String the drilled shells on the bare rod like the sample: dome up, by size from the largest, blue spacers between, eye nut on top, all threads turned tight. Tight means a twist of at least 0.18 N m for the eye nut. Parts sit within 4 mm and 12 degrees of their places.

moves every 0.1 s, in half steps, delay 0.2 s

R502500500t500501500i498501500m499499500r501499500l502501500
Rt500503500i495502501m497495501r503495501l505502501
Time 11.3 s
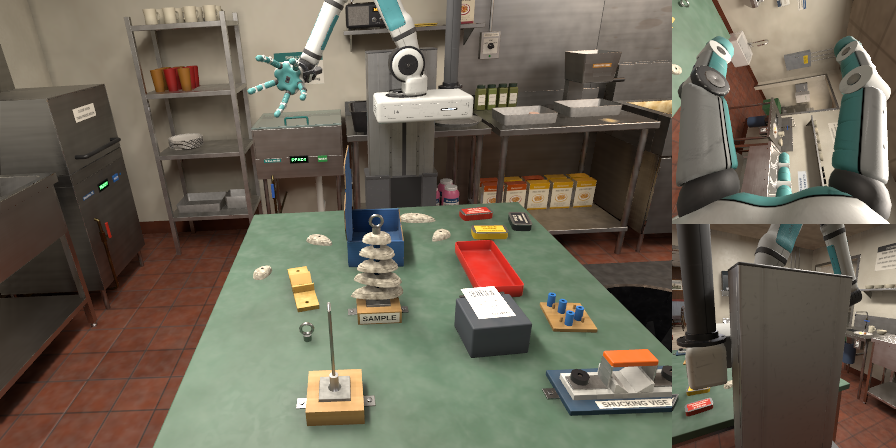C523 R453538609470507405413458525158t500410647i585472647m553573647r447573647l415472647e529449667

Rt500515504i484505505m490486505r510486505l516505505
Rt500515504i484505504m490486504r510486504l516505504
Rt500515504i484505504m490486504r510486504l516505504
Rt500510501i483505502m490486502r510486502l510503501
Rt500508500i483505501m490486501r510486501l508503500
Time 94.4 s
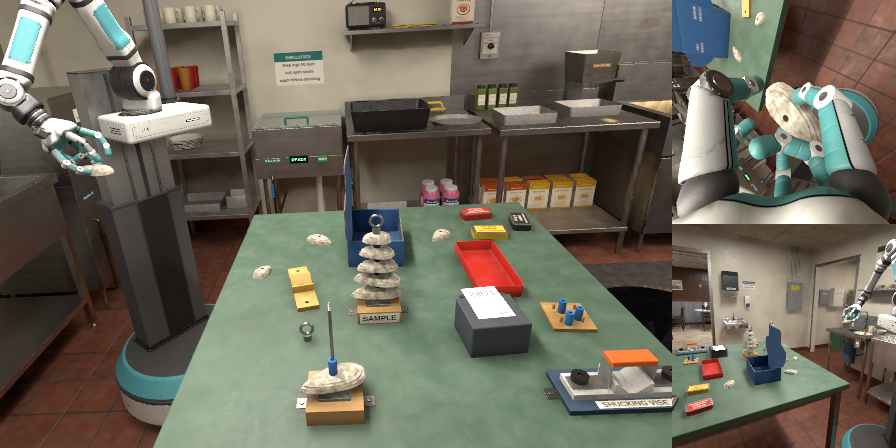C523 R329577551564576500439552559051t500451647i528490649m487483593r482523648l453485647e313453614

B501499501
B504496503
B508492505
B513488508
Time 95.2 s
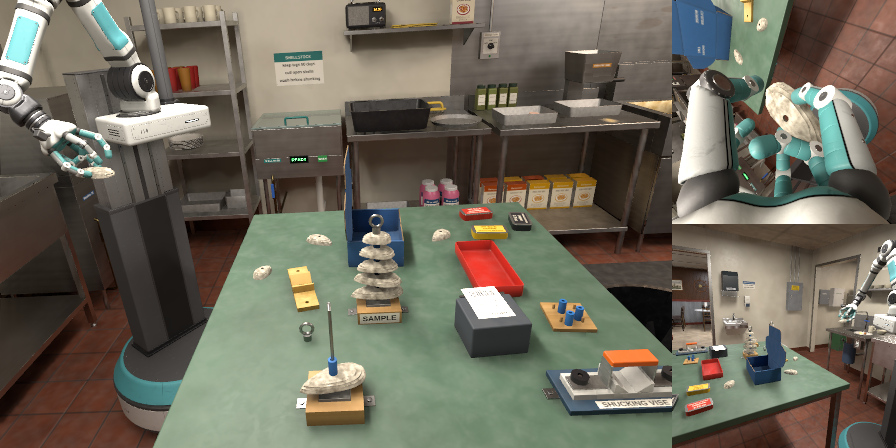C523 R334577542565576501437552557051t500451647i528490649m487483593r482523648l453485647e316453606

B533471522
B536468524
B539465526
B543462528
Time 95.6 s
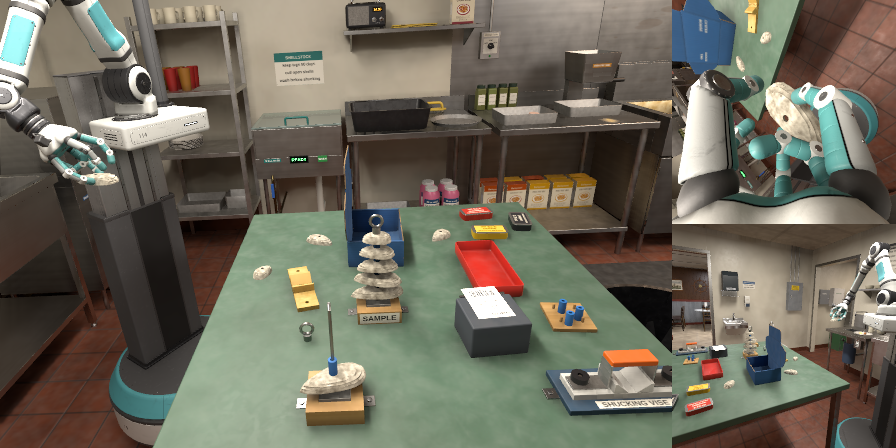C523 R344577526564576506433552553051t500451647i528490649m487483593r482523648l453485647e321453590

B546460531
B548458532
B549457533
B551456534
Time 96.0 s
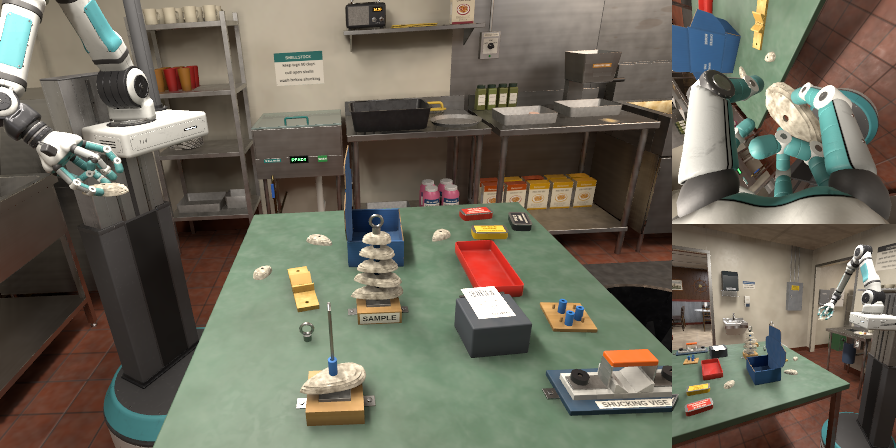C523 R360577503564576511429552547051t500451647i528490649m487483593r482523648l453485647e331453565

B553455535
B554453535
B554453536
B554453536
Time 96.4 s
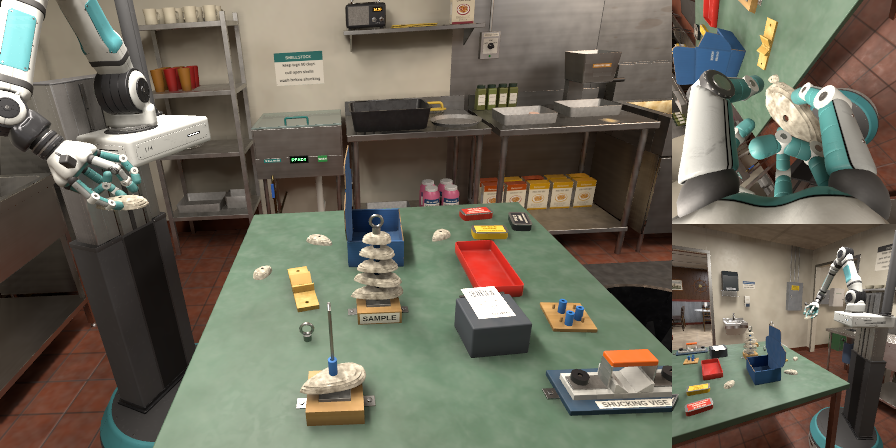C523 R382577479562576518424552539051t500451647i528490649m487483593r482523648l453485647e346453538

B554453536
B554453536
B553454535
B551456534
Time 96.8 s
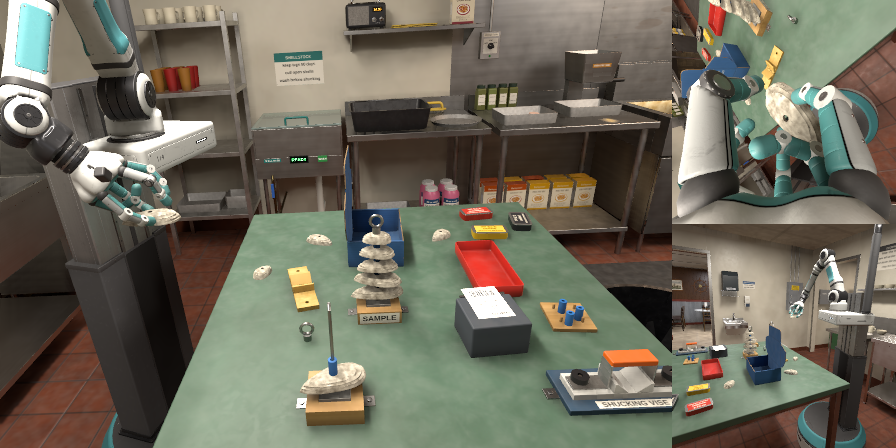C523 R407577455559576525420552531051t500451647i528490649m487483593r482523648l453485647e365453510

B550457533
B548458532
B545460530
B542463528
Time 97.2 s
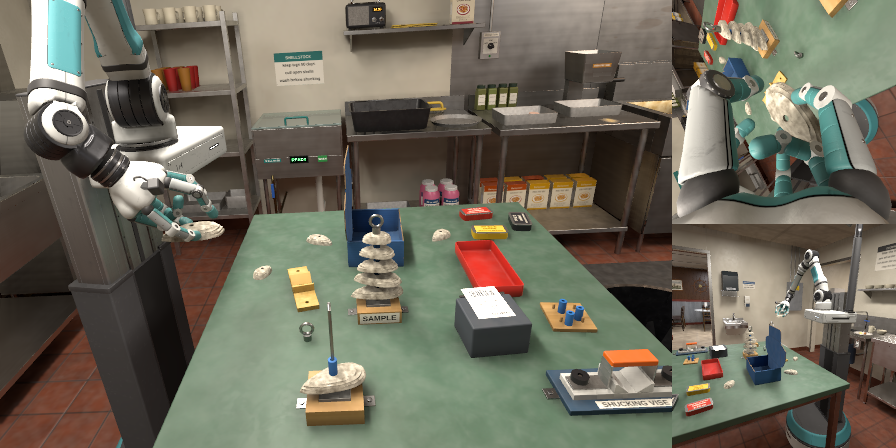C523 R430577438557576530418552523051t500451647i528490649m487483593r482523648l453485647e386453486

B540465526
B537468525
B533471522
B529474520
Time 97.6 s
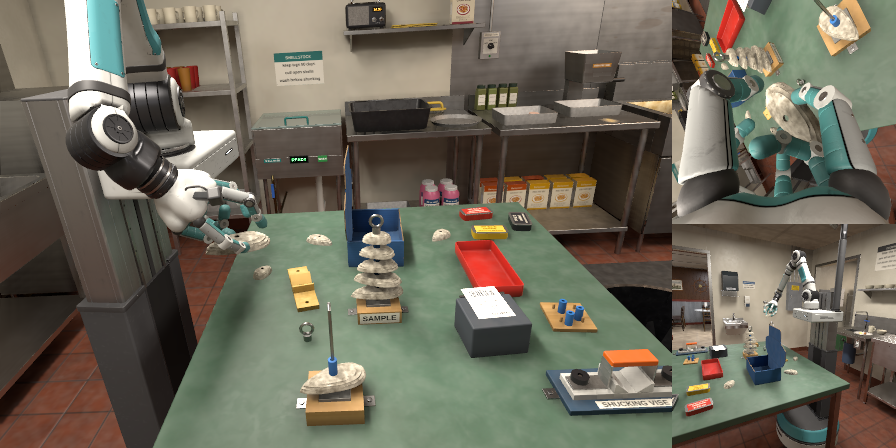C523 R456577423554576536416552515051t500451647i528490649m487483593r482523648l453485647e405453468

B525477517
B521480514
B517484512
B513488509
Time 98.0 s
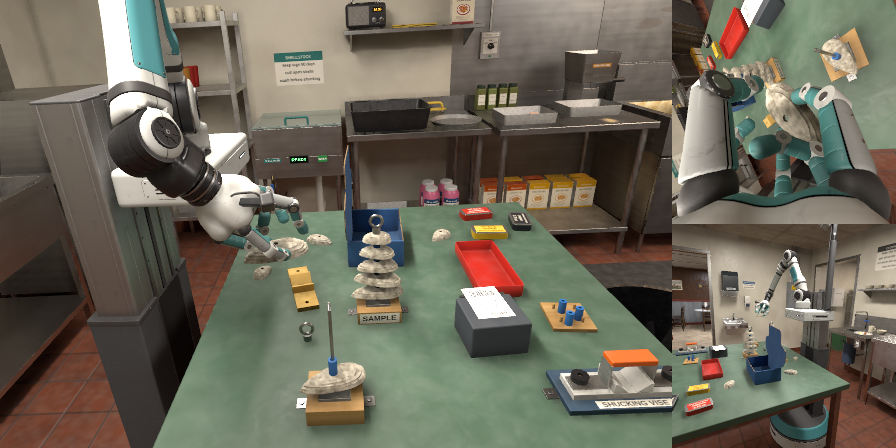C523 R471577415552576539415552510051t500451647i528490649m487483593r482523648l453485647e420453456

B509492506
hold
hold
hold
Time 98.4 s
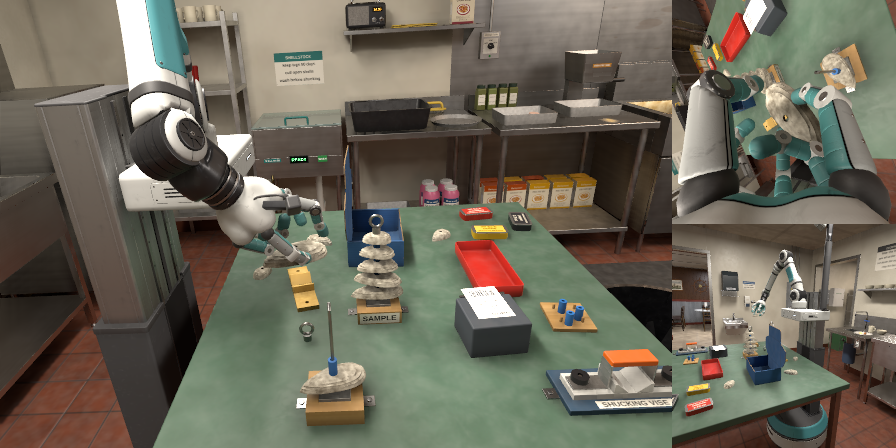C523 R479577412550576540415552508051t500451647i528490649m487483593r482523648l453485647e426453451

hold
hold
R502502500
R504518506
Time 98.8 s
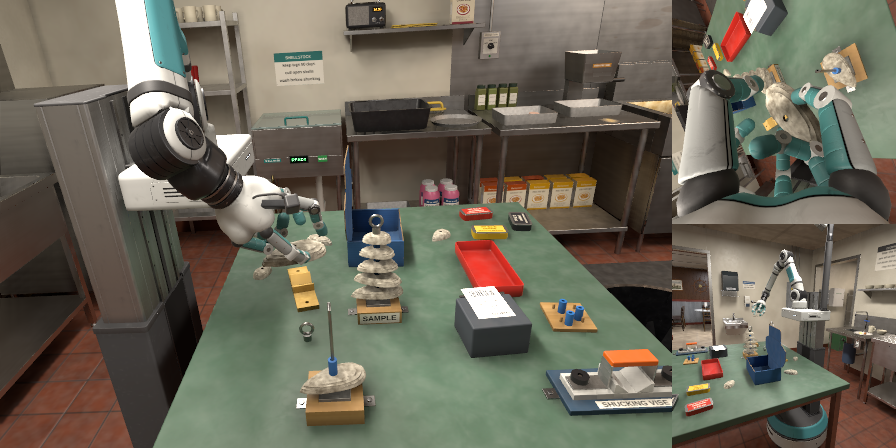C523 R478577412551576540415552508051t500451647i528490649m487483593r482523648l453485647e427453451

R507534510
R509548511
R509554513
R507548511
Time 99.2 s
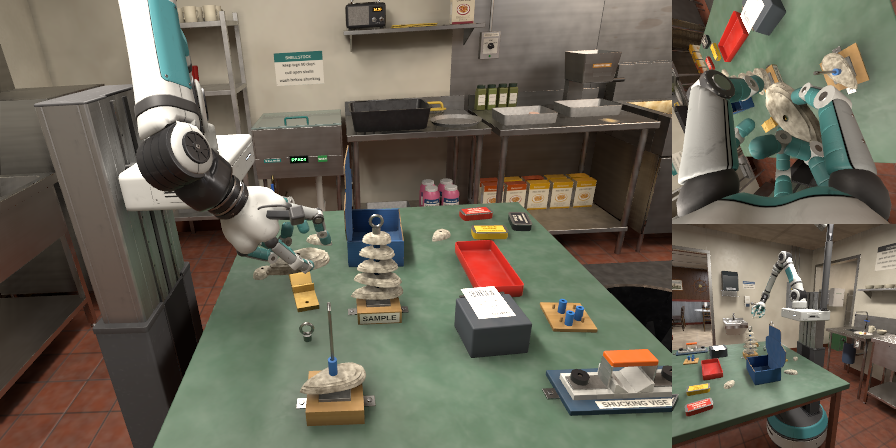C523 R480582413550576540415552508051t500451647i528490649m487483593r482523648l453485647e428454449

R507534510498500500500
R502516506
hold
hold
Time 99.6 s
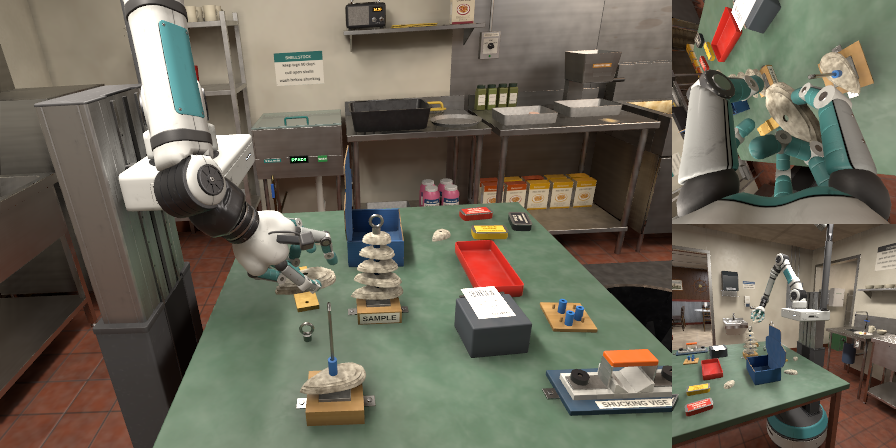C523 R482592415550577540415552508051t500451647i528490649m487483593r482523648l453485647e431458442

R500498502
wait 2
R519502486
R536506471
R542514469
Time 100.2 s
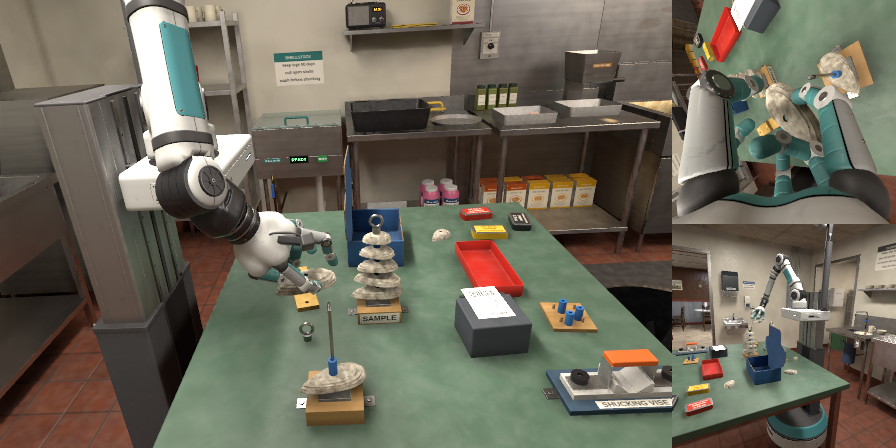C523 R482592415550577540415552507051t500451647i528490649m487483593r482523648l453485647e431458442

R536520473
R519526484
R504530496
R498526500
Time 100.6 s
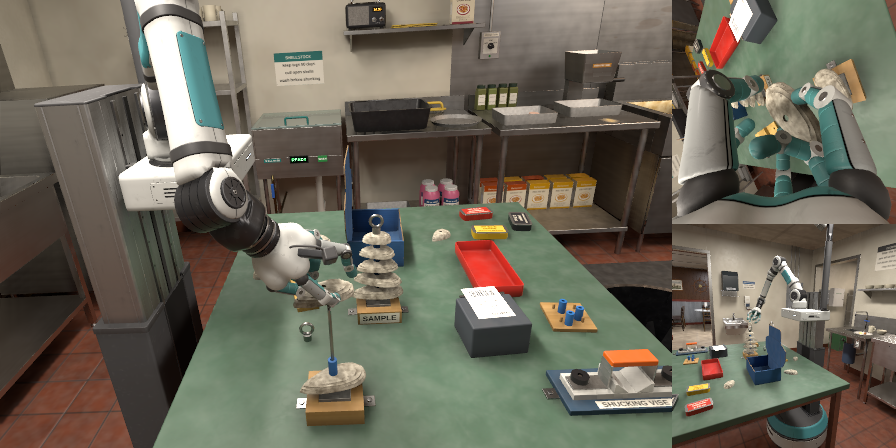C523 R490595408550577540415552507051t500451647i528490649m487483593r482523648l453485647e436463437

R498518502
R498510502
hold
hold
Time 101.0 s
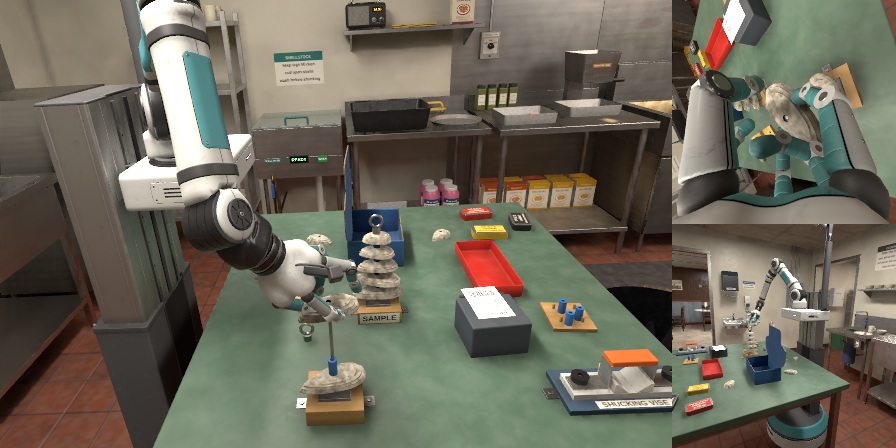C523 R491601408550577540415552507051t500451647i528490649m487483593r482523648l453485647e438467433

hold
hold
hold
R498498504
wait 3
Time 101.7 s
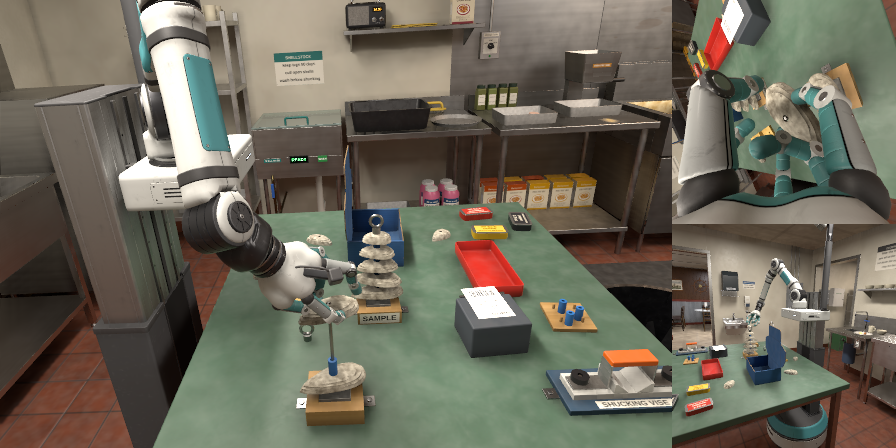C523 R491602408550577540415552507051t500451647i528490649m487483593r482523648l453485647e438467433

R498514502
R498532502
R500540502
R500540502
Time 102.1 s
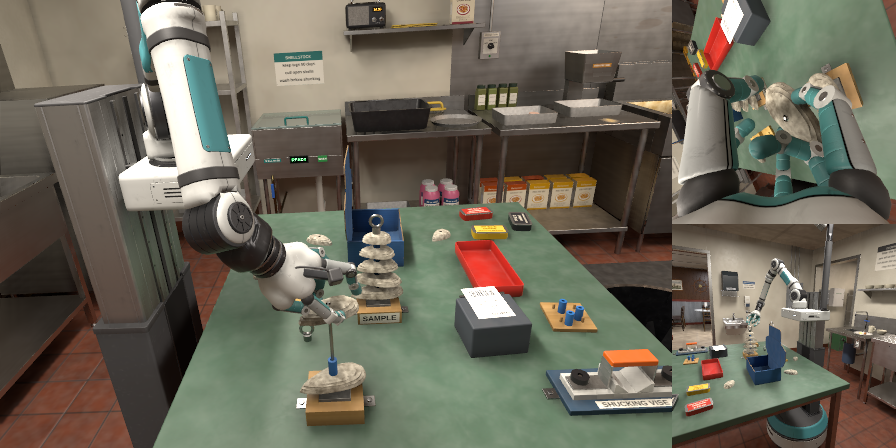C523 R491603408550577540415552507050t500451647i528490649m487483593r482523648l453485647e438468432

R500546504i494510498r511498498
R502546504i495505498r506497498
R500538502i497501499r503497498
R498536500r503495498
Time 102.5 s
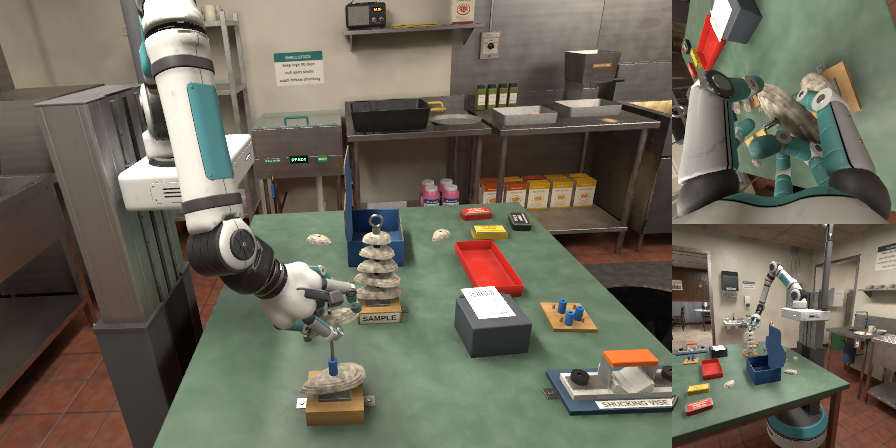C523 R490612408550577540415552507046t500451647i521494646m487483593r487518646l453485647e441474427

R498538500t500501500r504495498
R500538500t500502499r504494497
R500534500t500504499m501499500
R500532500t500505498
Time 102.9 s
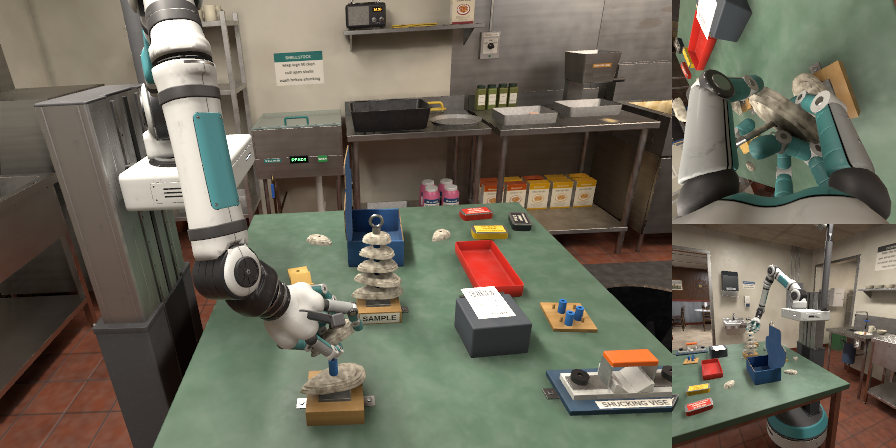C523 R490621408550577540415552507044t500450647i519495645m487483593r489516645l453485647e443480422

R500528502t500507498m502499501
R500522502t500508498i498501499
R502512500t500510498i496502498m501500501
R502504500
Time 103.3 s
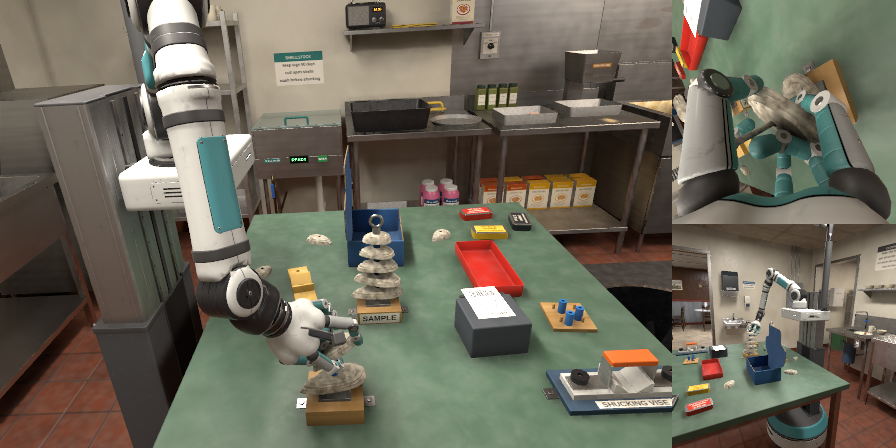C523 R490628408550577540415552507044t500450646i519494645m488483593r490515644l453485647e444486419

hold
hold
Rt500499501i506498499m499501500r496505499
Rt500499502
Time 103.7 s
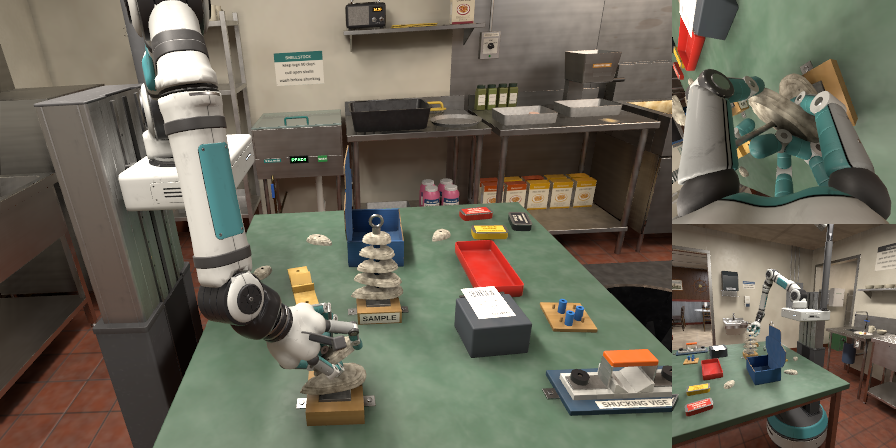C523 R490629408550577540415552507043t500452646i518495645m488483593r490516644l453485647e444487418

Rm498502500r496505499
Ri506498499m500501500r496505499
Rt500500499i507498499m501500500r496505499
Ri506498499m501499500r496506499
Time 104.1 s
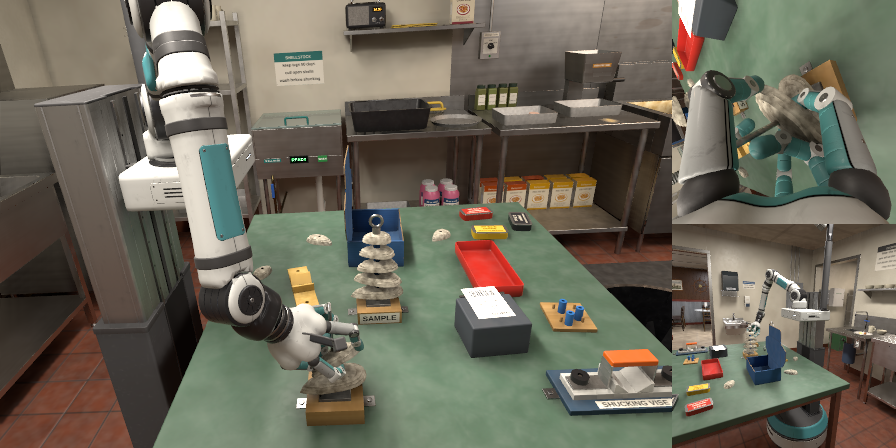C523 R491630408550577540415552507047t500451647i522494644m487484593r486520643l453485647e444487418

Ri506497499r495507501
Ri507497499r494508501
Ri508496500r495507501
Ri511495502
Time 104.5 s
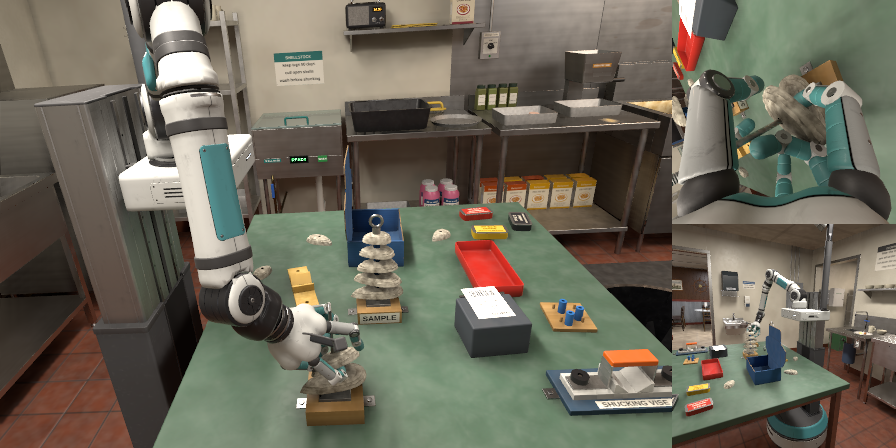C523 R491630408550577540415552507052t500451647i529492643m488483593r482526642l453485647e444487418

Ri513494503
R498498502i505498502
Ri500501501r499501501
Ri496502501r499500502
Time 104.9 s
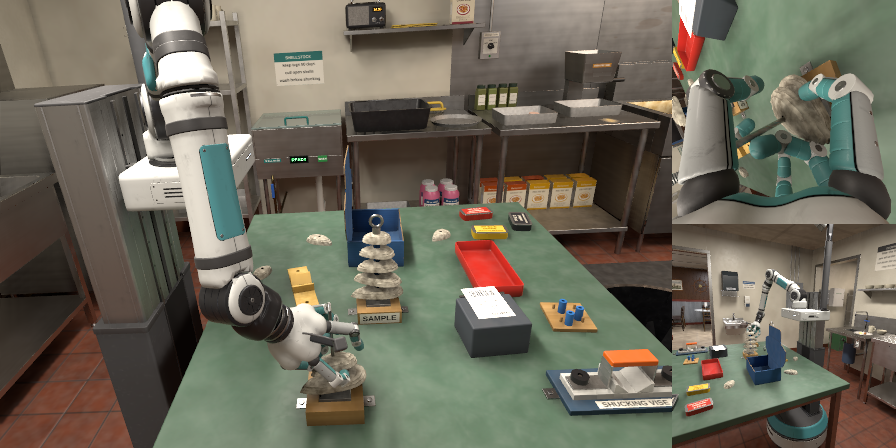C523 R491630408550577540415552507057t500451646i538488643m488483593r477532643l453485647e444487418

hold
Ri498501501r500500502
Ri499500501
Ri499500501r500500501
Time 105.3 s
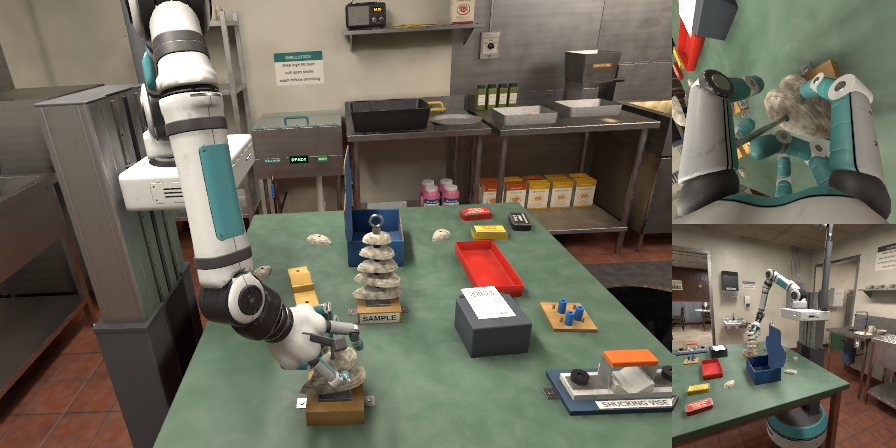C523 R491630408550577540415552507058t500451646i540487645m488483593r476533645l453485647e444487418

R498496502
R498478502
R498456500
R496442500
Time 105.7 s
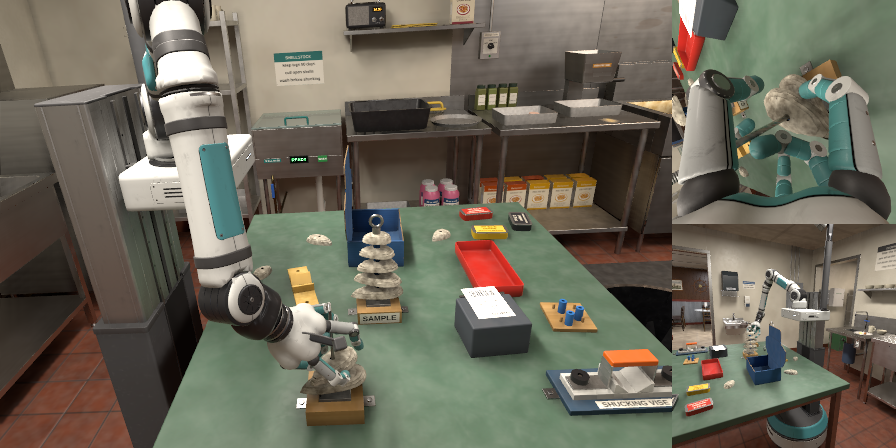C523 R491629408550577540415552508058t500451646i539487647m488483593r476534646l453485647e444487418

R496436500
R498434500
R498432502
R502424502
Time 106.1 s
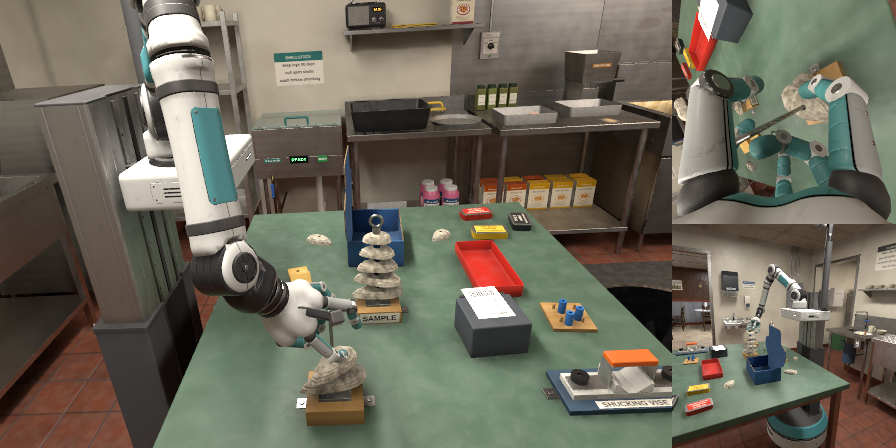C523 R490616407550577539415552507058t500451646i539487647m488483593r476533646l453485647e442478423

R510418503
R535428513500502500500
R562446525
R589470533502502500500
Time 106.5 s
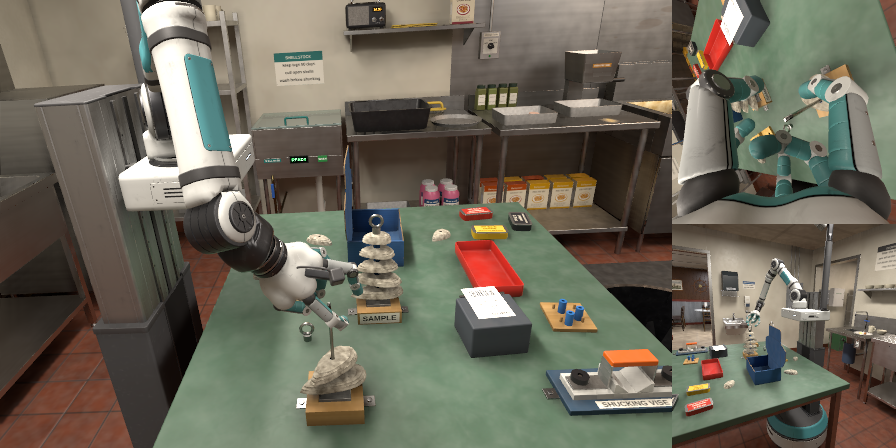C523 R492600407551577539415552508058t500451646i539487647m488483593r476533646l453485647e438467433

R609490538502504500500
R616498541500506500500
R616498543500506498500
R616498543500506498500
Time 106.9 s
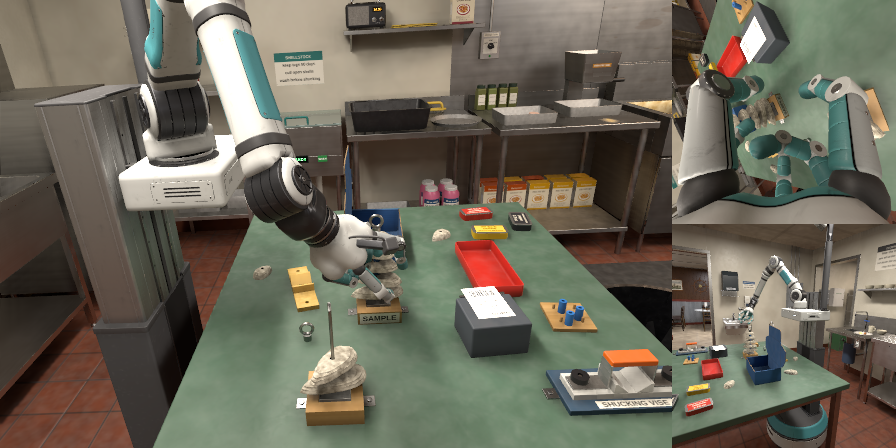C523 R513594415551577538415551510058t500451646i539487647m488483593r476533646l453485647e445464440

R614500543500506498500
R614500543500508498500
R616498541500508498500
R616498541500506498500
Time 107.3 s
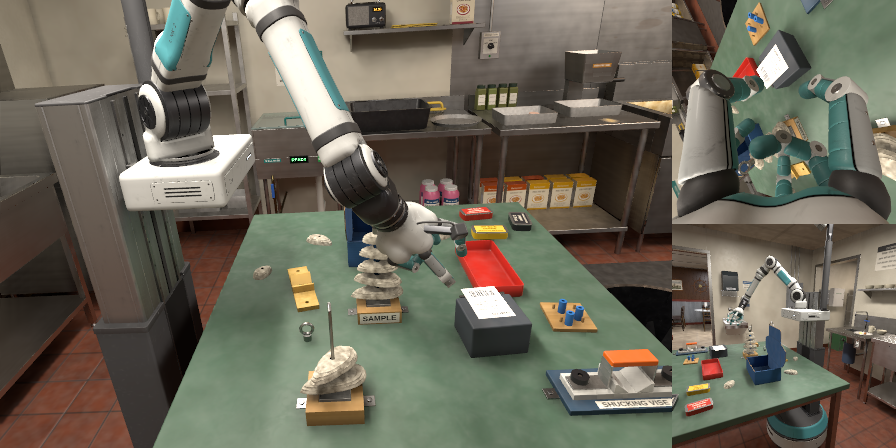C523 R539594424553577536415551514058t500451646i539487647m488483593r476533646l453485647e457467445

R614498541500506498500
R614500541500508498500
R613506539500508498500
R611520537498506498500
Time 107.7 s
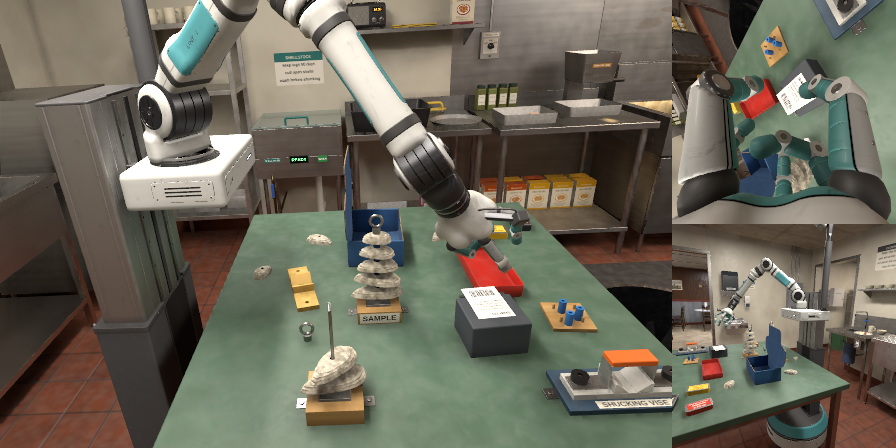C523 R566594432554577534416551518058t500451646i539487647m488483593r476533646l453485647e469473450

R607538538498506498500
R593564533500506498500
R576586526500506498500
R562600519500506498500
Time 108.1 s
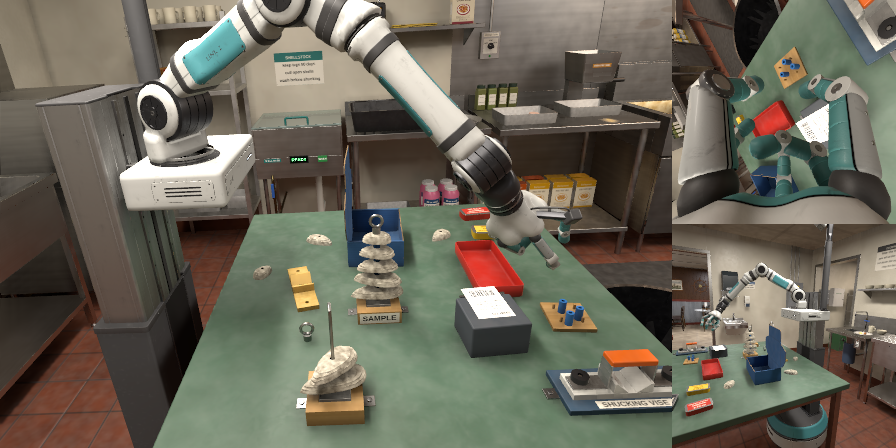C523 R590601441556577531417552521058t500451646i539487647m488483593r476533646l453485647e482485455

R549608516500506498500
R543604517
R541592517500504498500
R535568515
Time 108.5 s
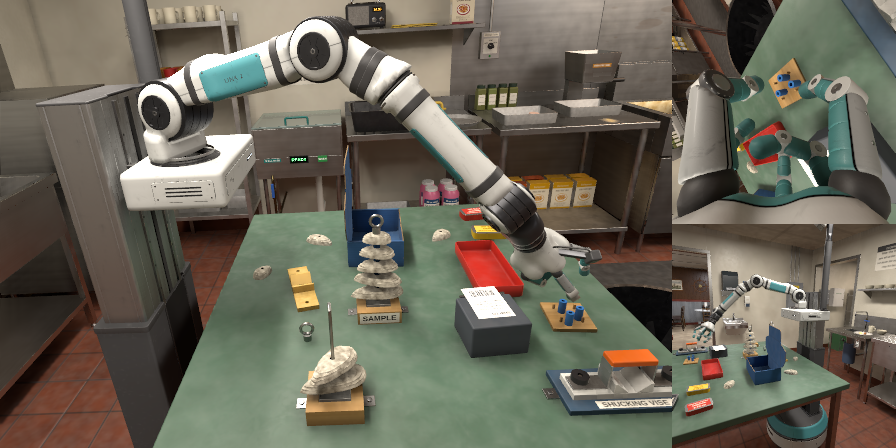C523 R604623446557577530418551525058t500451646i539487647m488483593r476533646l453485647e494507456

R523544510
R510520503
hold
hold
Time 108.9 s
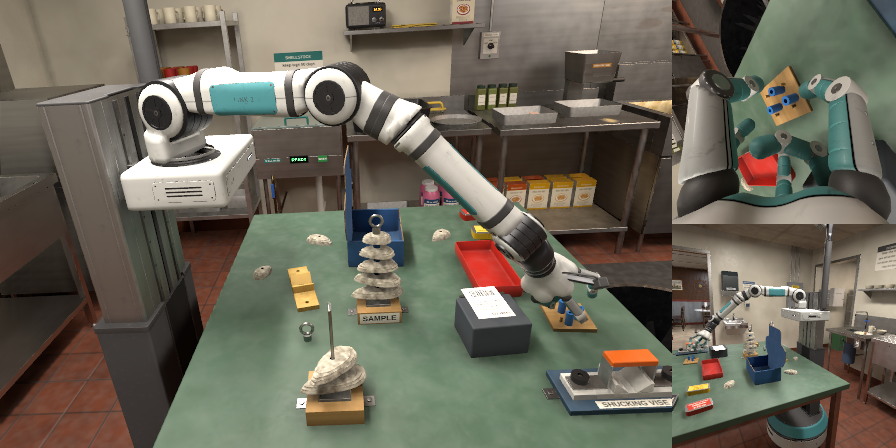C523 R611636449557577529418552526058t500451646i539487647m488483593r476533646l453485647e498526458

hold
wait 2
R496500498
hold
hold
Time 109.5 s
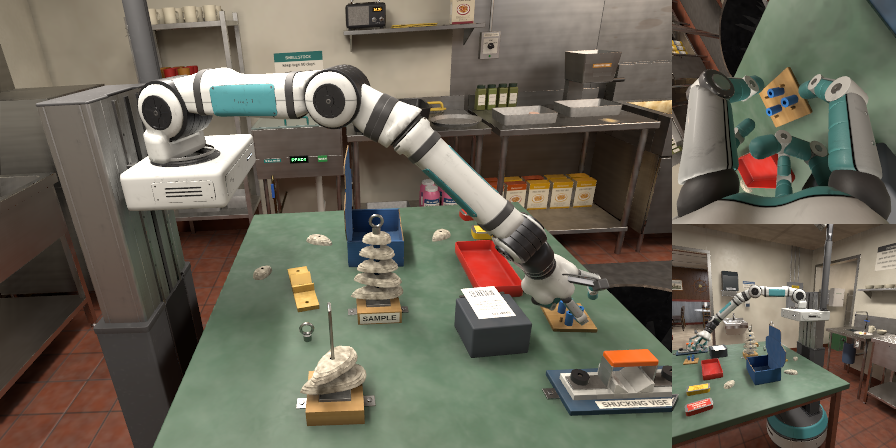C523 R612636448558576529419552526058t500451646i539487647m488483593r476533646l453485647e498527458

hold
Ri494502502r504495502
hold
Ri494502502r504495502
Ri492503500r505493500
Ri491503499r505492499
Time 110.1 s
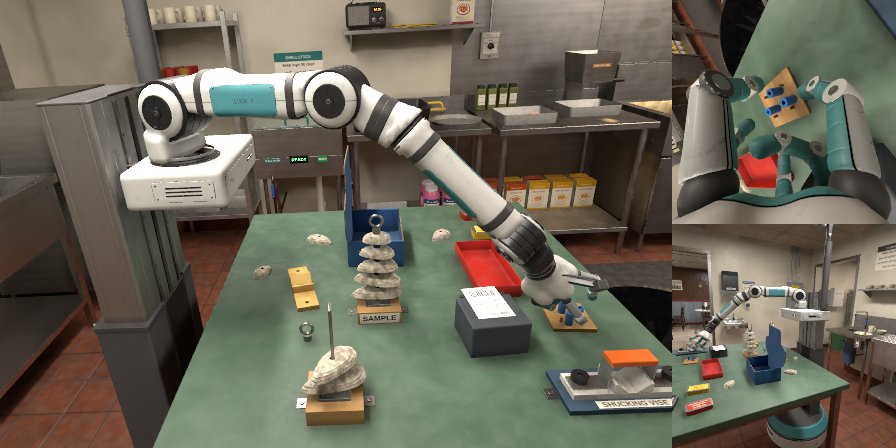C523 R611637448558576529419552526056t500451646i536488648m488483593r478531648l453485647e498527458

Ri490503498r506491498
Ri492503498r505493498
hold
hold
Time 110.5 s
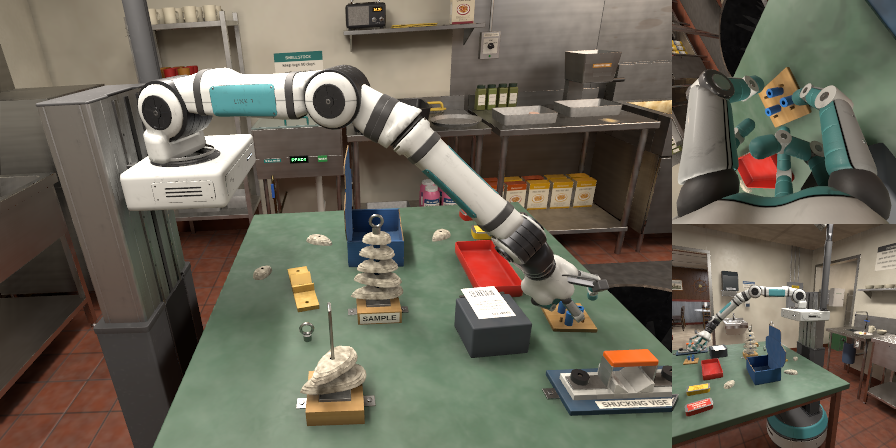C523 R611637448558576529419552526051t500451646i528491648m488483593r483524648l453485647e498527458

R509512509
R518526519i499500500
R520530521498502500500
R517526517498502500500
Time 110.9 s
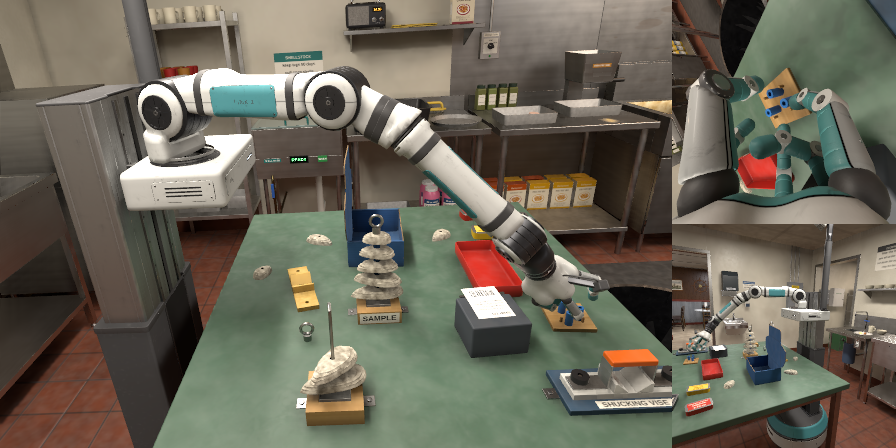C523 R612638449558576529419552526046t500451646i522493647m488483593r487519646l453485647e498529458

R513522511
R511518507
R506508504
R500502502
